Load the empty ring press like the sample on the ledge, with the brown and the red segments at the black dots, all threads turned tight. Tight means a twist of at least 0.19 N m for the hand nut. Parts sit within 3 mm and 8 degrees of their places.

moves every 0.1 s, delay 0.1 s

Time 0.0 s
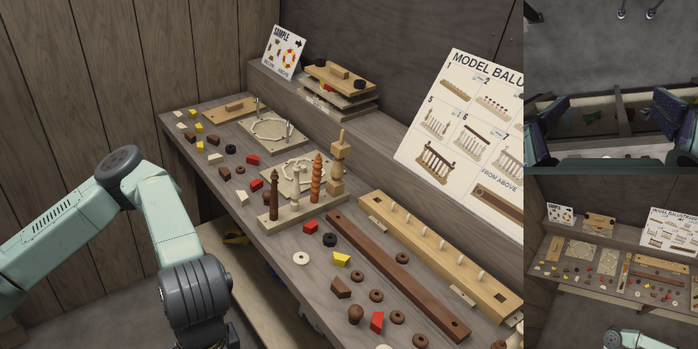C537 R479658323500600500459500591120e437616401

hold
R500495500
R500488500
R500479500
R500471500
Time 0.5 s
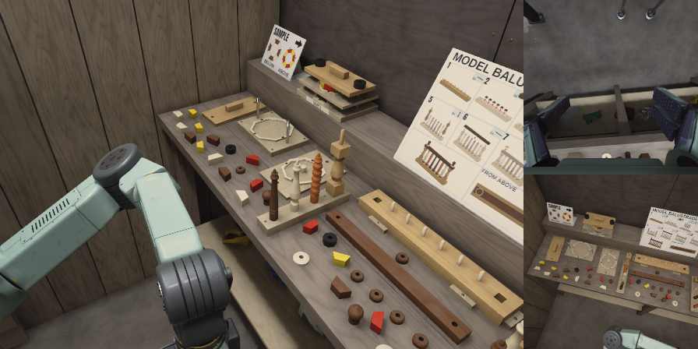C537 R479655323500600500459500591120e437615401

R500467500
R500468500
R500476500
R500483500
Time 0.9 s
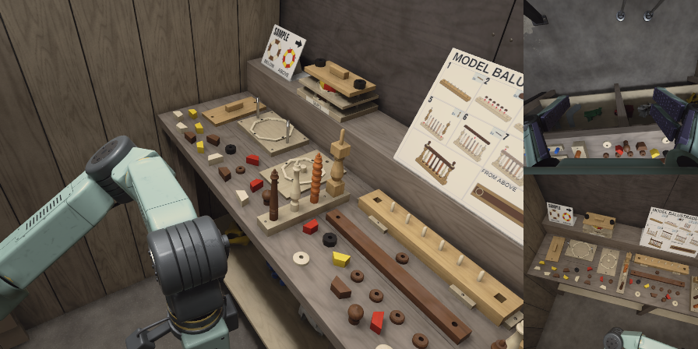C537 R479641323500600500459500591120e436609398

R500491500
R500496500
hold
hold
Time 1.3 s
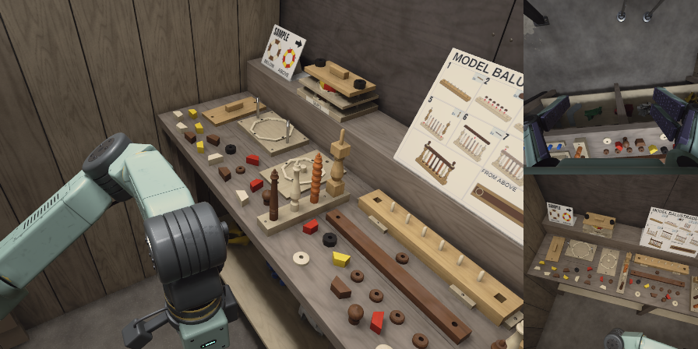C537 R479637323500600500459500591120e436607397

hold
B502502500
B508506501
B516511503
B524517505
B531522506
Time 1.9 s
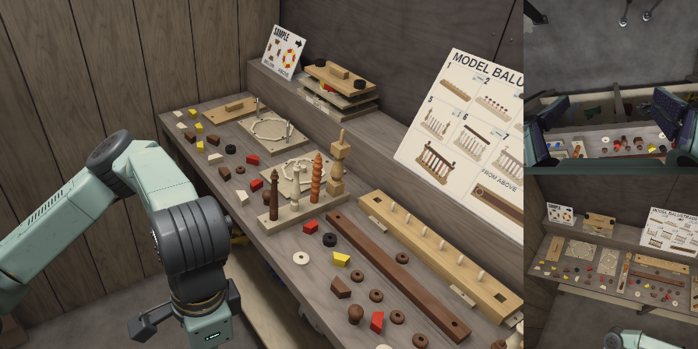C537 R480637327500600500459500591120e438607401

B538528507
B544532508
B548535509
B552538510
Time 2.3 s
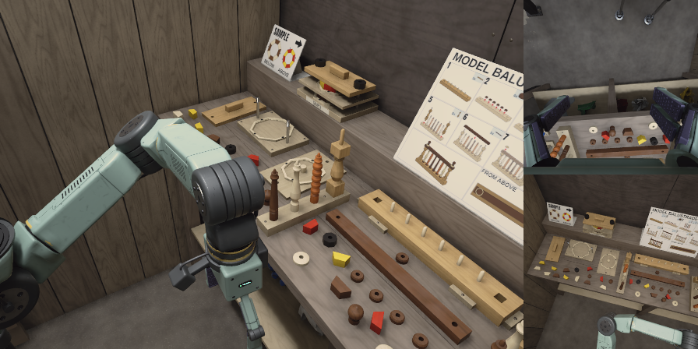C537 R488637344500600500457500590120e445607420

B555540510
B556540510
B556540510
B556540511
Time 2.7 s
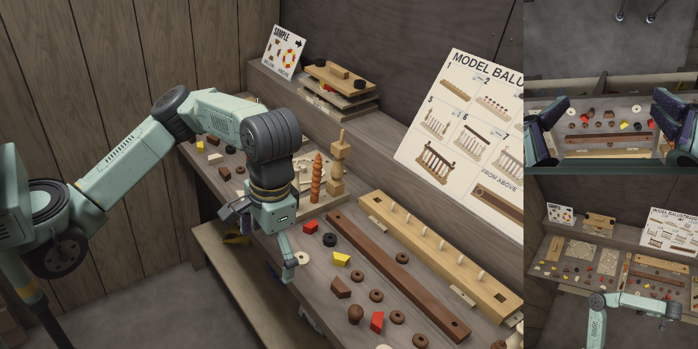C537 R503638377500600500454500589120e457607448

B553539510
B550537510
B546534509
B541530508
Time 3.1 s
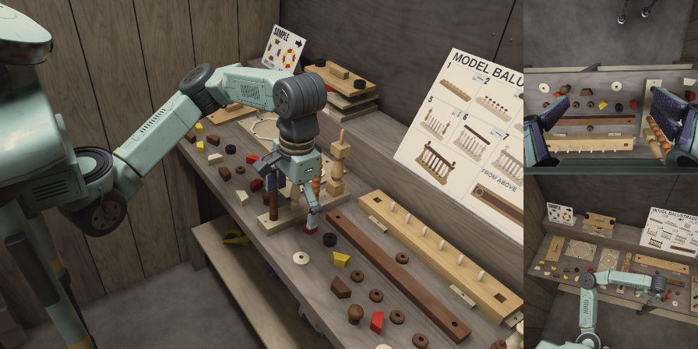C537 R515638407500600500452500588120e467607477

B536525506
B529520505
R500500499 B521515504
B513510503
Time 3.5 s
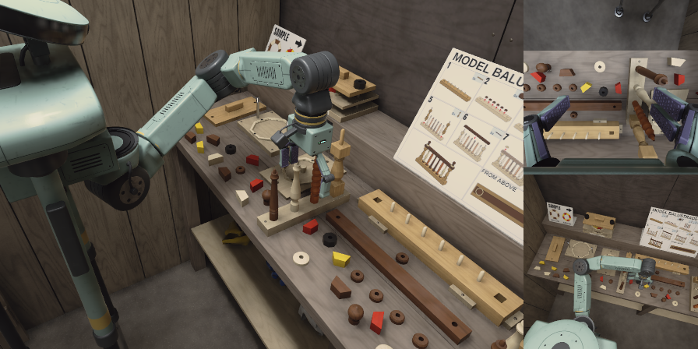C537 R523638428500600500450500587120e473607497

hold
hold
hold
R502504495500495500460 B501500500
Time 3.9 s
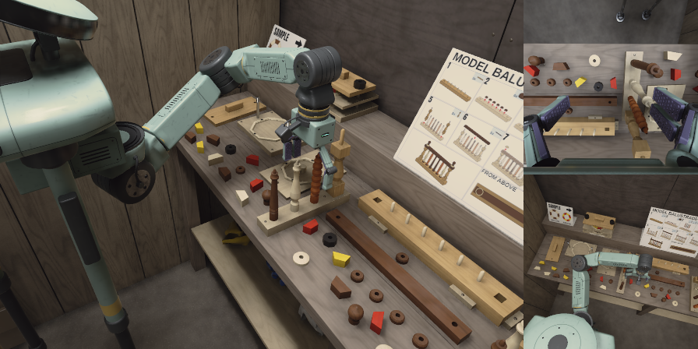C537 R525638432500600500449500586120e474607501

R504510491500489500460
R507516483500482500460
R508520477500475500460
R510524472500469500460
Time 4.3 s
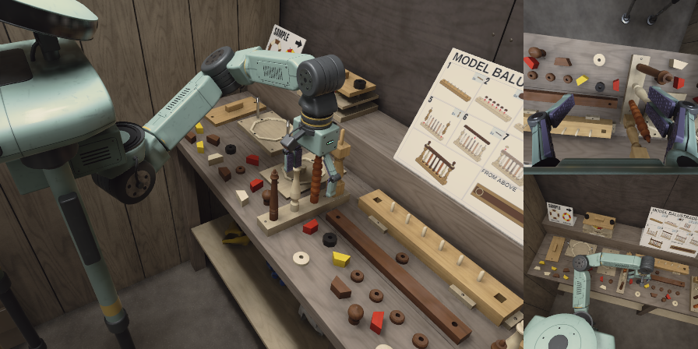C537 R527642428500600500437500577106e476606499

R513528468500465500460e521507480
R514531466500462500460e524511478
R513531466499462499460e524515478
R513530465500462499468e523516477
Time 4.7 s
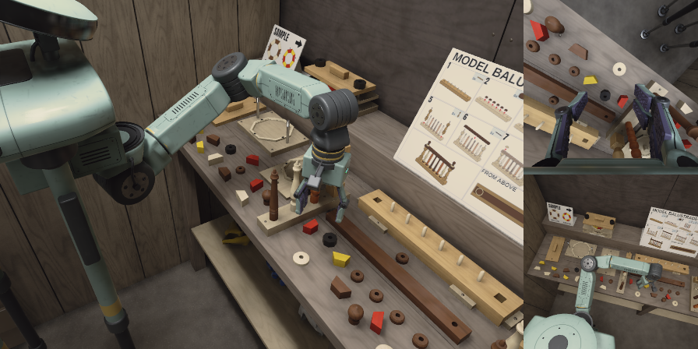C537 R532653415499600500407499538070e484608490

R513530465500463499500e521512474
R513530467500463499500
R511527470499466499500
R509522475499472499500e512509481
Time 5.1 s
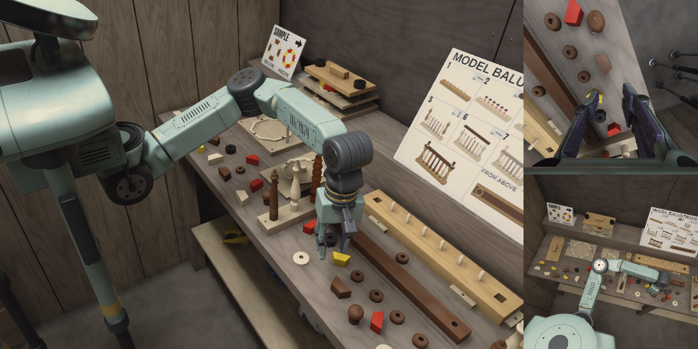C537 R537666401500600501401500483038e493612479

R508518480499478500500e513517484
R506513486500484500500e510516489
R503508492500490499500
R501503496
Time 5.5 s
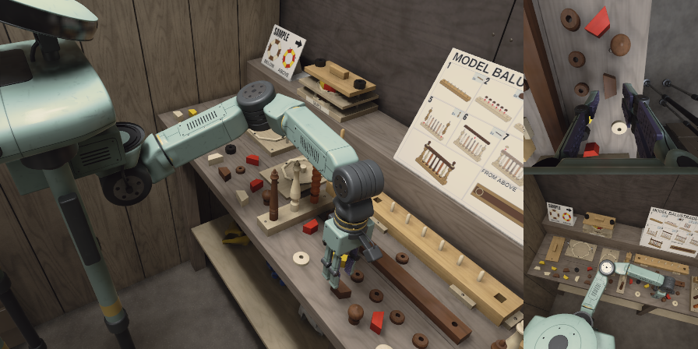C537 R541674392499600500413500451038e499618472

hold
R500500500
hold
hold
hold
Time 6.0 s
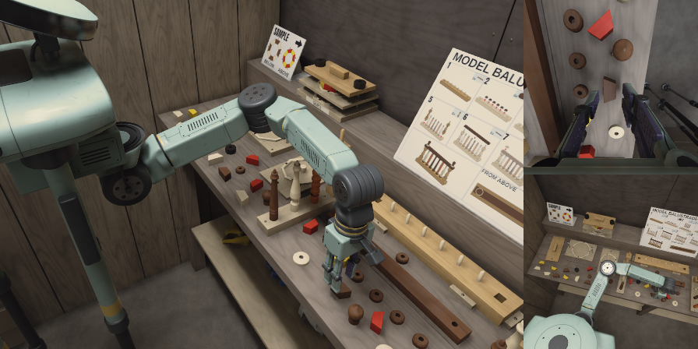C537 R541675391500600500415500448038e499618471

R500506501
R501512502499499501500
R501516502
R501515501500500500500
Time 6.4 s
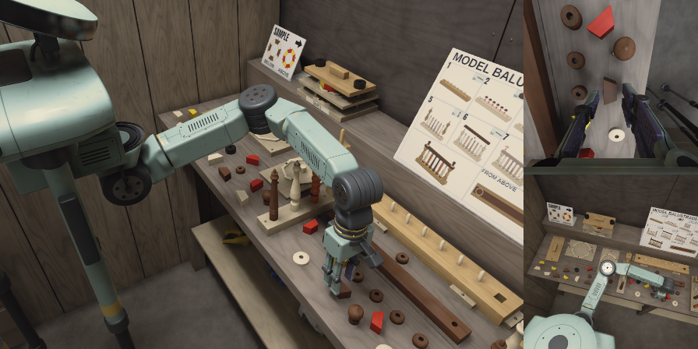C537 R541678392500600499415499447038e499619472

R500512500
R499508499500500500462
R500505500
R500503500
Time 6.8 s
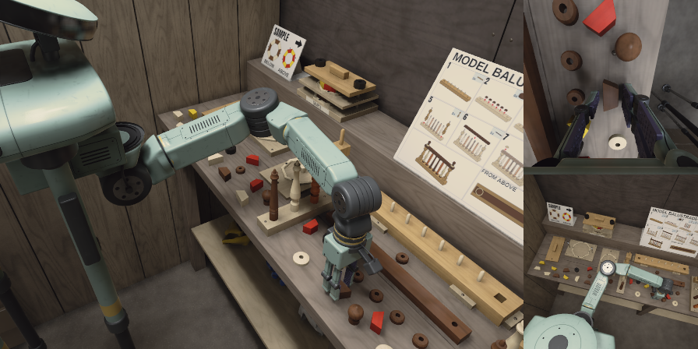C537 R541683392500600500415500447036e500622472

hold
hold
hold
hold
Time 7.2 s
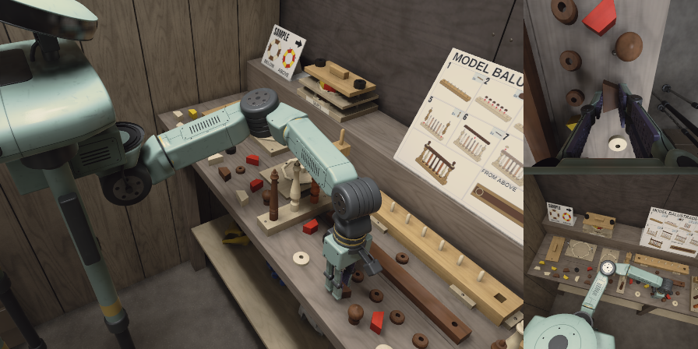C537 R541683392500600500415500447023e500622472

hold
R500492500
R500484502
R498474510
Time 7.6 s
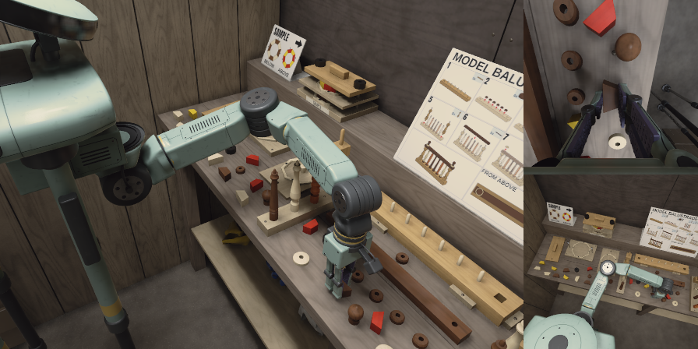C537 R541682392500600500415500447023e500621472

R496468519500499500500
R495463532500498500500
R493463541500498500500
R493462547500497500500
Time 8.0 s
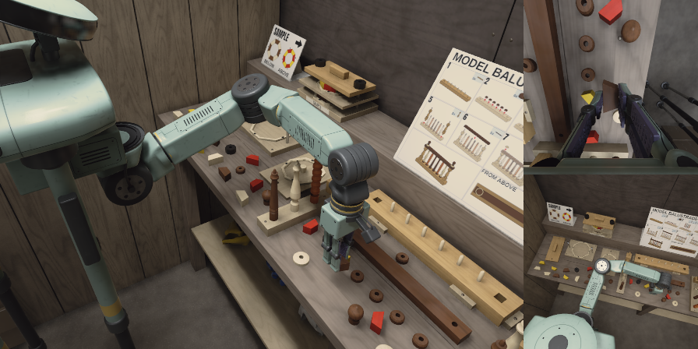C537 R539667402501600499416500446023e495615478

R492463549501497501500
R492464550501497501500
R492465549501498501500
R492465550500498501500
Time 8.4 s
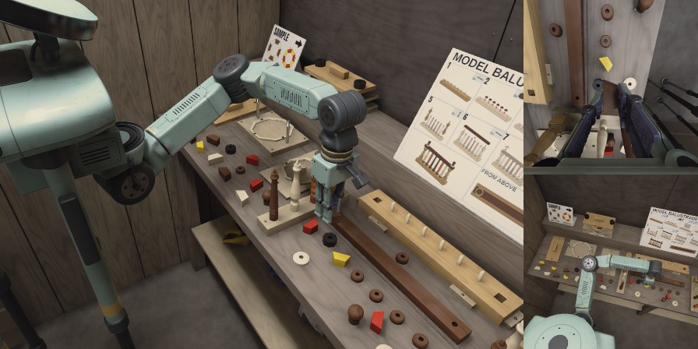C537 R536652422501600500418500443023e484609492

R492466550500497501500
R492468553
R492471554501498501500
R493479555
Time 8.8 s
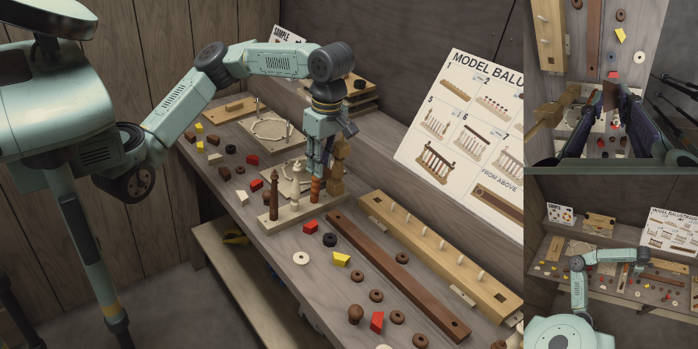C537 R533639441500600499420500440023e471605503

R494487557
R495498559
R495506562500501500500
R496512561500502500500
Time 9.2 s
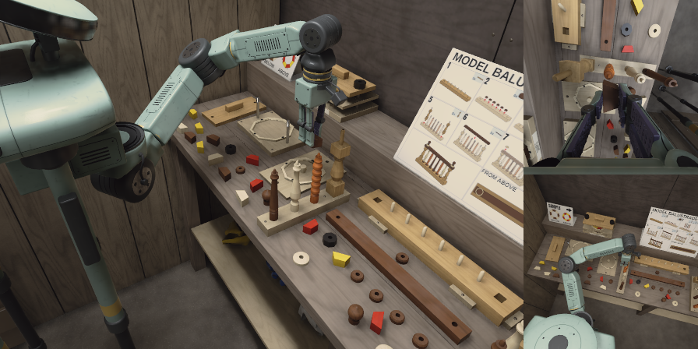C537 R530633465500600500420500439023e460606511

R497514558
R497516559501501500500e474505514
R497517558501502500500e475503512
R497517559e480508511
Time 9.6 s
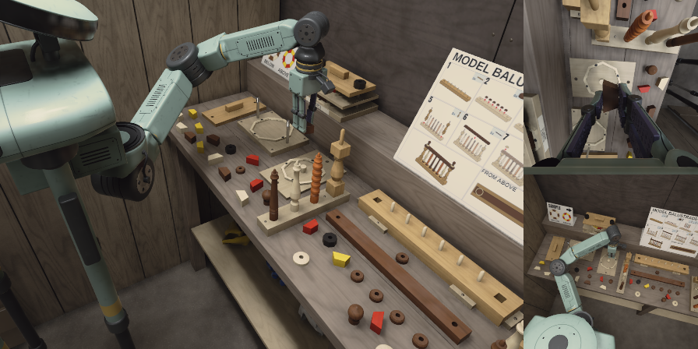C537 R528640494500600499419499441023e450611520

R497518558500502500500
R497518557
R497518558501501500500e487502505
R497519559501502499500e488498503
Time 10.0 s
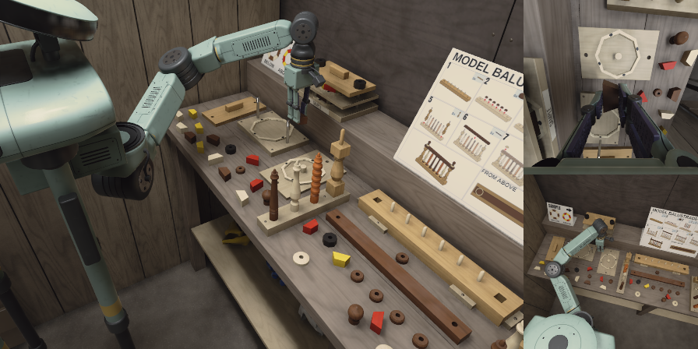C537 R527647519499600499417499444023e443616524

R496519557501502499500e492505504
R494522555501502499500e495513506
R493525552501502500500e497516506
R491528547501502500500
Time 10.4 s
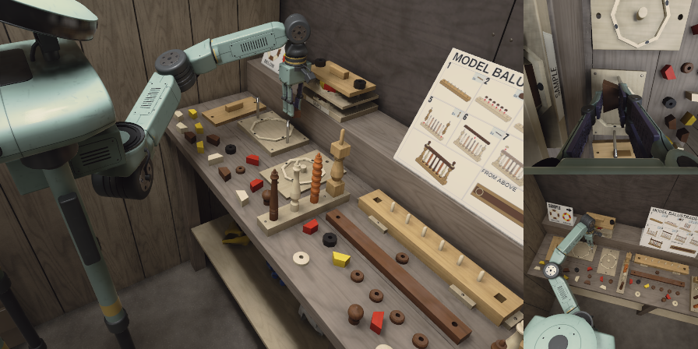C537 R524656543500600499416499446023e439618526

R490529541501502500500
R492524531501502500500
R494518523
R496511514
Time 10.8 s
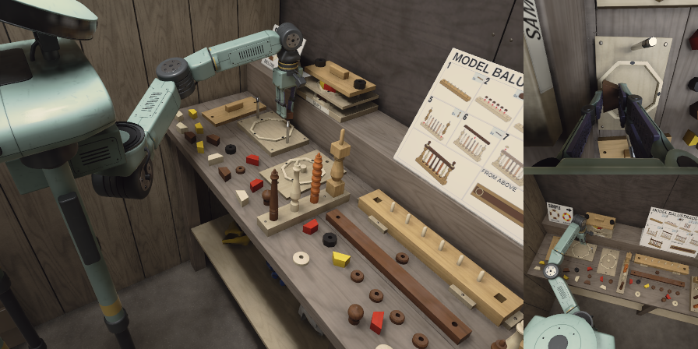C537 R520667559499600499414499448023e438625528

R498506508
R500502503
R501501500500501499500
hold
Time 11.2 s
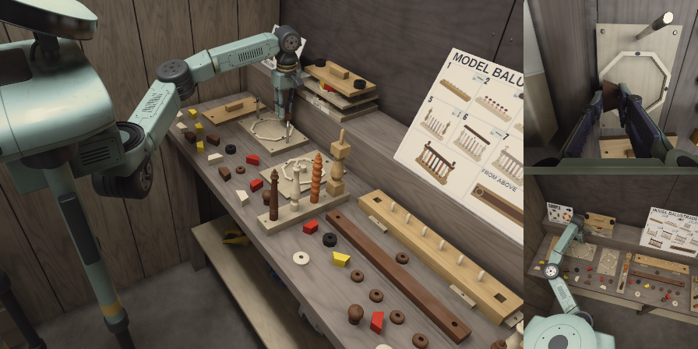C537 R519669562499600500414499448023e438626529

R500500500500500500500
R500500500
R500506499
R500512499
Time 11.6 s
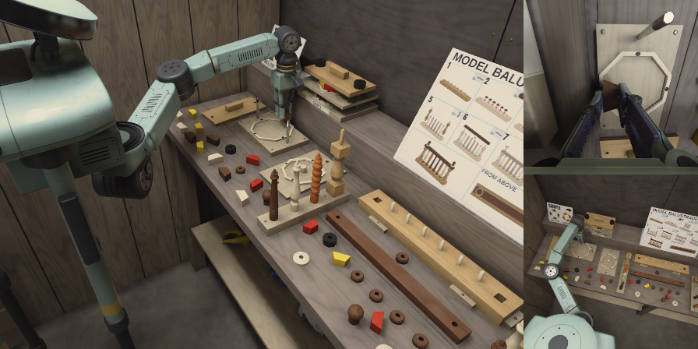C537 R520670562500600500414500449023e438626529

R500515500
R500514500
R500511500
R500508500
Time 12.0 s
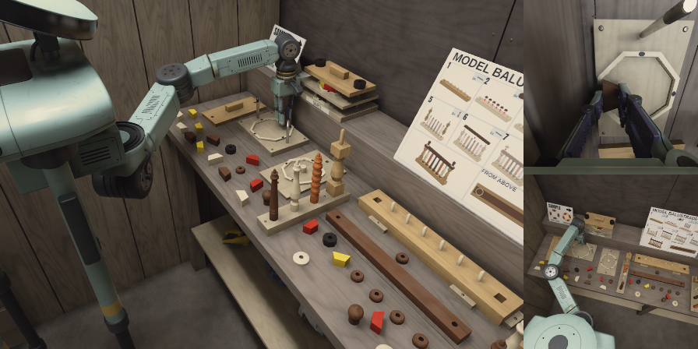C537 R520676562500600500414500449023e437629530

R500506500
R500504500
R500503500
hold
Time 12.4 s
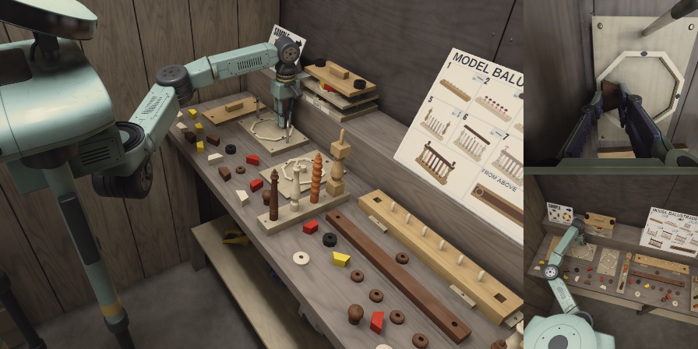C537 R519678562500600500414500449023e436630530

hold
R500500500500500500510
R500500500500500500509
hold
hold
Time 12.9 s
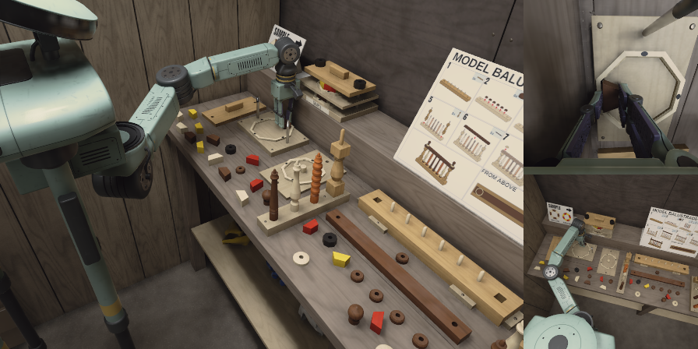C537 R519678562500600500414500449025e436631530

R500499500
R500492500
R498485500
R490482498
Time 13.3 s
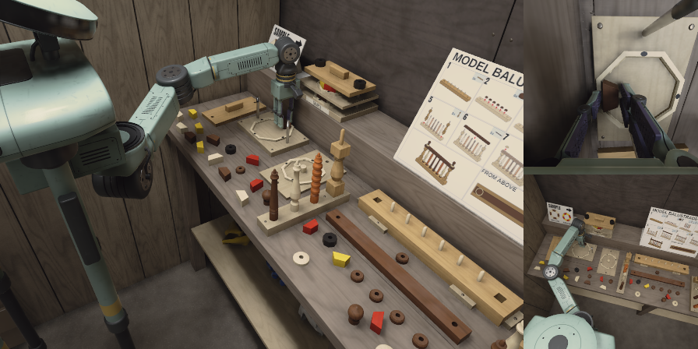C537 R519677562500600500414500449032e436630530

R480485496
R468489494500499500500
R459494493
R450498492
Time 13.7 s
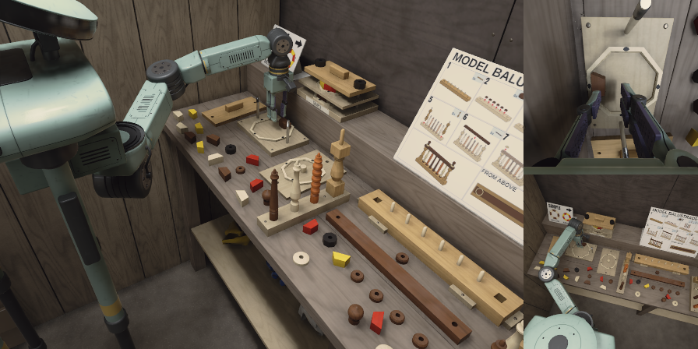C537 R514671561500600500414500449032e428627530

R446501491499499500506
R444503490e443496494
R445503490499499501500e445489488
R445503490499499501500e446491485
